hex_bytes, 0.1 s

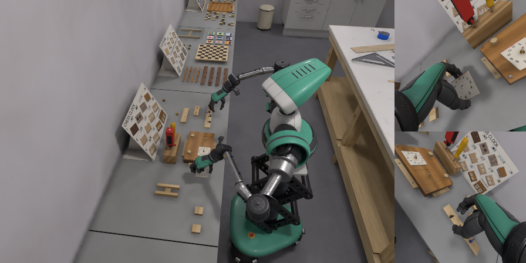R 134 1160 1465, 0 100 1, -96 0 -30, 36, tips 15 21 124, 24 72 125, 7 72 125, -10 40 66, -22 39 59. L 33 1208 994, 0 100 -1, 99 0 -13, 69, tips 15 -4 124, 23 -88 125, 7 -88 125, -10 -42 56, -22 -41 51. Base. Camera 2155, 0 68 73, 100 -1 0

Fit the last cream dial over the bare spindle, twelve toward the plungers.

800800800800800800A0C80080080080080080080080080080080080080080080096C7E57EF800800800704800800800800800800800800800800800800800800800800800800
